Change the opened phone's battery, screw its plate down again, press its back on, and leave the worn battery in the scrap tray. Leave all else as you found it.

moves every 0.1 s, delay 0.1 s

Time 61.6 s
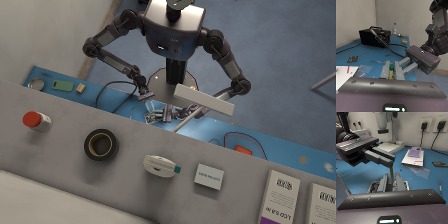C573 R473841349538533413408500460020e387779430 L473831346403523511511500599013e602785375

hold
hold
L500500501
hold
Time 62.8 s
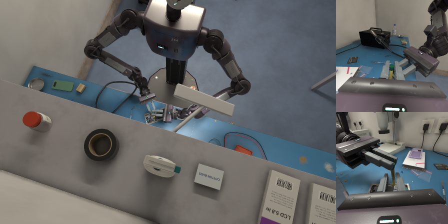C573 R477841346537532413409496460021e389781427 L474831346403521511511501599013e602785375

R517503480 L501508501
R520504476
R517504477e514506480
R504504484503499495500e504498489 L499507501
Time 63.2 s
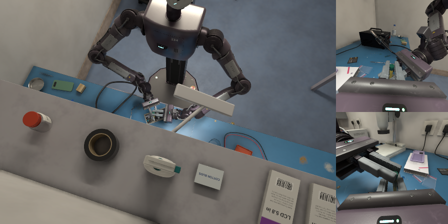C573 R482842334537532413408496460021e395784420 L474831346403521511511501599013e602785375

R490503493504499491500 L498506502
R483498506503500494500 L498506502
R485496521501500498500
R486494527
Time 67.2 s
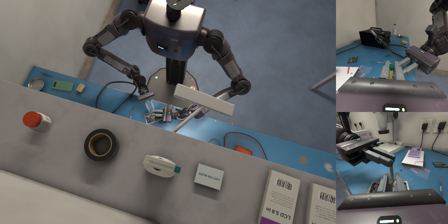C573 R473841349538532413409500459020e387779431 L473831346403522511511500599013e602785375

hold
hold
hold
hold
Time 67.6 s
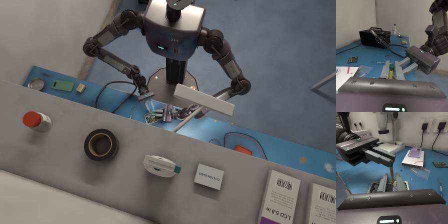C573 R473841349538532413409500459020e387779431 L473831346403522511511500599013e602785375

L500501501
L499500501
R499499502 L499499502
R499499503 L499499503
R499500504 L499499504
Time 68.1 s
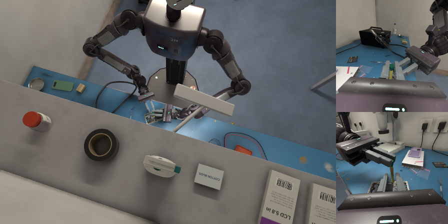C573 R473841350538532413409500459020e386779432 L473831346403523511511500599013e602785375

R499500504 L499499504
R499500505 L499498504
R499499506 L498497506
R497499510 L497497511
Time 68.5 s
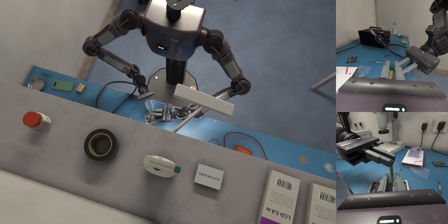C573 R473841351538532413409500459020e386779433 L473830348403523511511500599013e602785375

R495500515 L496498516
R495500515 L496500515
R497499511 L497501511499500501500
R499500506 L499501506
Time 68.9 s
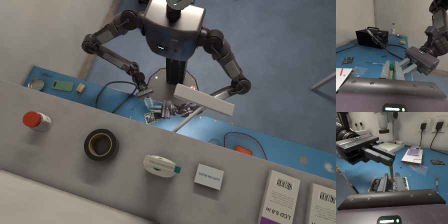C573 R471841357538532413409500459020e385778437 L471830354403522510511501599013e603786377

R500500502
hold
hold
hold
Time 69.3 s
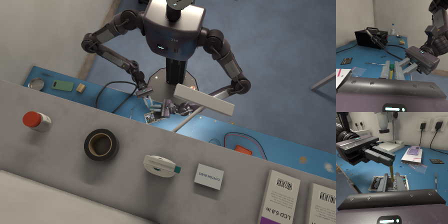C573 R470841357538532413409500459020e384778437 L471830354403522511511501599013e603786377

L500499501
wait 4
L500500501
L500501501501500500500
L500502501
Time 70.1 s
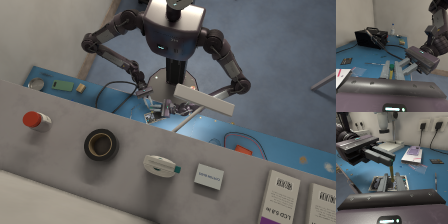C573 R470841357538532413409500459020e384778437 L470831354403522511511500599013e603786377

L501502501
hold
hold
hold
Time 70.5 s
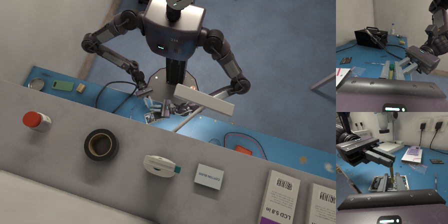C573 R470841357538532413409500459020e384778437 L471831354403522511511500599013e602787377

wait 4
L500500501
hold
L500499501
L500498501
L500497500
hold
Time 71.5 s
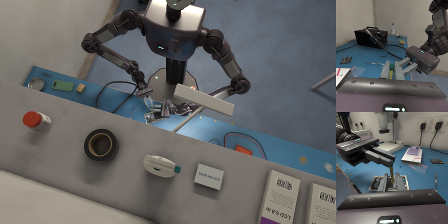C573 R470841357538532413409500459020e384778437 L470831354403522511511500599013e603786377

L501499500
hold
L501501501
L500502501
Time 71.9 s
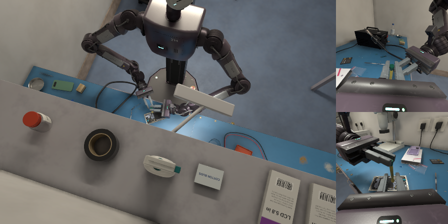C573 R470841357538532413409500459020e384778437 L471831354403522511511500599013e603786377

hold
hold
hold
hold
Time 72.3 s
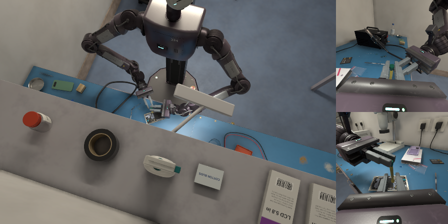C573 R470841357538532413409500459020e384778437 L471831354403522511511500599013e602787377

hold
hold
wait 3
R502500496 L501503501
R504500492500501501500 L501506501
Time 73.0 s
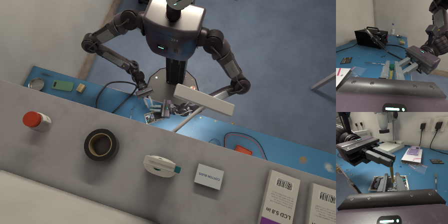C573 R471841357538532413409500459020e385778436 L471831354403522511511500599013e602787377

R508501491499501503500 L501507501
R511502492498500504500 L502508501
R514502486499500503500
R517502480e512509479
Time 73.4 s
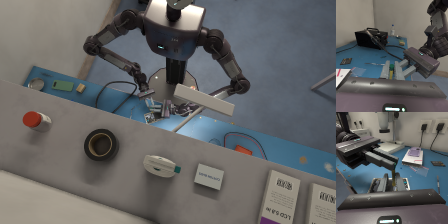C573 R474842353536532412408495461021e388782432 L471831353403520511511500599013e602787377

R519503476
R517504477
R504504483503498495500 L498507502
R490503492505498491500 L497506502
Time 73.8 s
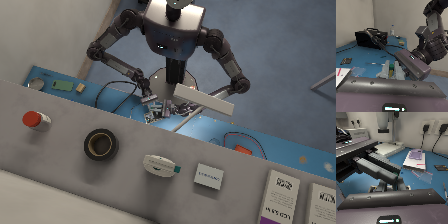C573 R479842342536532412408496461021e391783425 L472831353403520511511500599013e602787377

R483498506503500493500
R485496522
R486495528
R489496527499500501500e491491515
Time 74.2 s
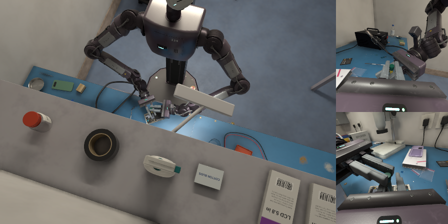C573 R474842347540533414409505460021e387779432 L470831353403520511511501599013e602787377

R498497519497500505500
R509499509496500509500 L503506501
R514501493497500507500
R513502479
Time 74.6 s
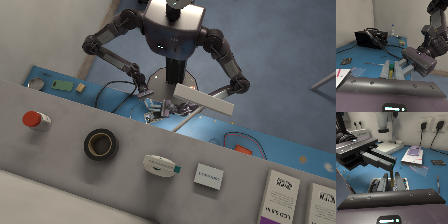C573 R474842353536532413408496460021e388781432 L470831354403520511511501599013e602787377

R514503474 L501506501
R512504475501500499500
R503503483503499494500
R492501492504499491500 L500506502
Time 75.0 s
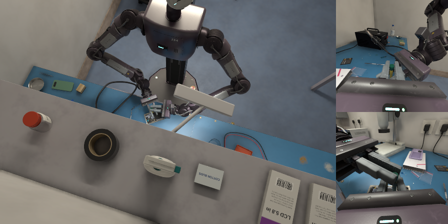C573 R478843341538532413408499460020e391783426 L471831353403520511511500599013e602787377

R487499503503500494500e491490505
R490497513e492492507
R491496516
R492496515 L503506502
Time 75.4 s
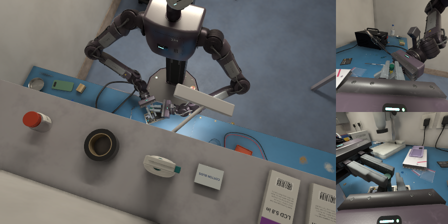C573 R474843345539533414409505460021e388780430 L470831353403520511511501599013e602787377

R493497513
R493497513
R493498512
R495498512499501500500
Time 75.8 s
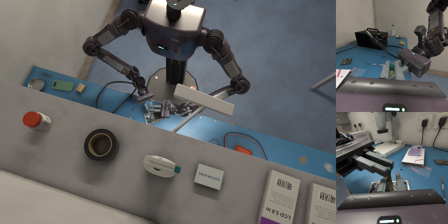C573 R472842350540533414409505460021e386779434 L470831354403520511511501599013e602787377

R502499510497501505500
R509499507496500509500 L502505501
R511500498497500506500
R508501490499500502500
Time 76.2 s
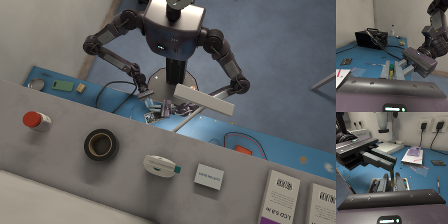C573 R474841352536532412408495460021e387781433 L470831354403520511511501599013e602787377

R508502488 L502505501
R506502488
R499501491502500495500e499495494
R491500495504500491500 L501504502
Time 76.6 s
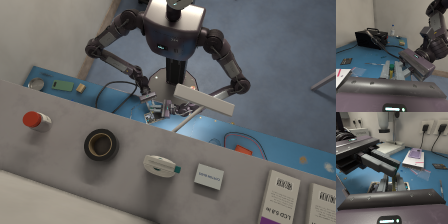C573 R476842348537532413408496460020e389782430 L471831353403520511511500599013e602787377

R489499503503500493500
R492498511
R493497514
R493497514 L502503502
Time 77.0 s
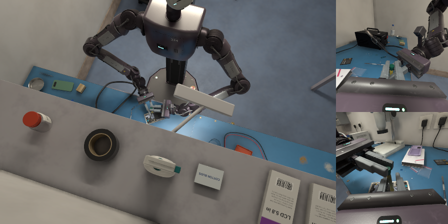C573 R472842350539532414409505460021e386779434 L470831354403521511511500599013e602787377

R495497518499500503500
R497497520498500505500 L501502501
R499498514
R500499505499500501500
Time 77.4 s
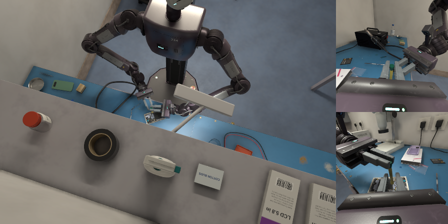C573 R470841357538533413408500460020e385778438 L470831354403521511511500599013e602787377

hold
hold
hold
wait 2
R501500501 L500501501
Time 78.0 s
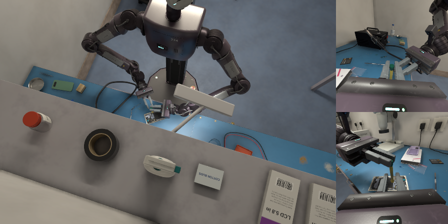C573 R470841357538532413408500460020e385778438 L470831354403521511511500599013e602787377

L499500500
L499500499
R499499499 L499500498
R499499498 L499499498
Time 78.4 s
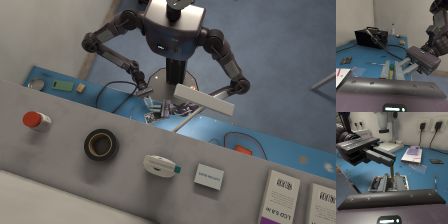C573 R470841357538532413408500460020e385778438 L470831353403522511511499599013e602787377

R499500498 L499499498
R499500498 L499498497
R499499496 L499496496
R497499492 L498497492
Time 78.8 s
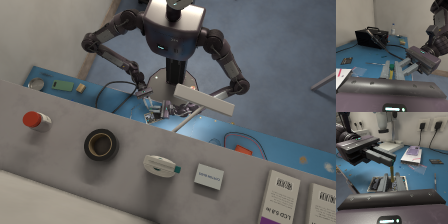C573 R470841356538532413408500460020e385778437 L469831352403522511511500599013e601787376

R495499488 L496499488499500501500
R495500488 L496500489
R497499491e500497493 L497501493
R499499497 L499500497
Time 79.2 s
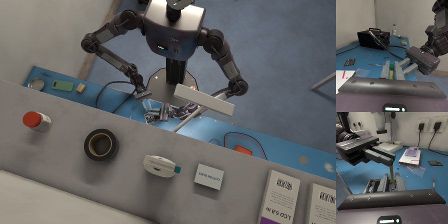C573 R468841350538532413408500460020e384777436 L468830347403521511511501599013e599788374

hold
hold
hold
hold
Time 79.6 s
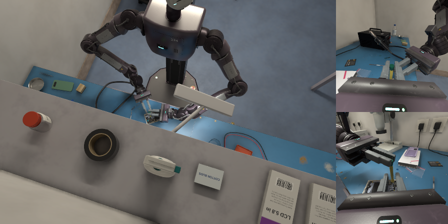C573 R468841350538532413408500460020e384776435 L468830346403521511511501599013e598788374

hold
hold
hold
hold
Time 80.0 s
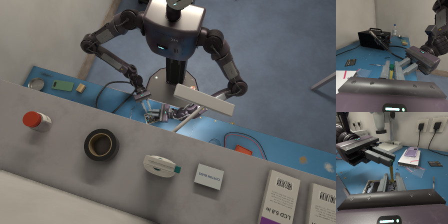C573 R468841350538532413408500460020e384776435 L468831346403521511511501599013e598788374

L501500501499500501500
L501501502
L501502502
L500502501
